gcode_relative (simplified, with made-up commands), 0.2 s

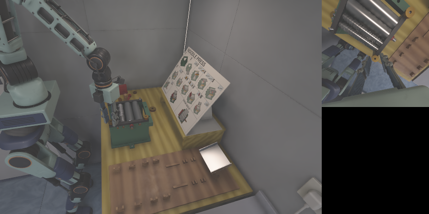R 363 -183 176, 0 0 -100, 76 -65 0, 33. Base. Camera 403 -780 700, 24 75 -62, 96 -28 4

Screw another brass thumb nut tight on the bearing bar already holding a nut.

G91 G1 X0.4 Y0.1 Z0.1 A0.0 B0.0 C22.2 S32.7
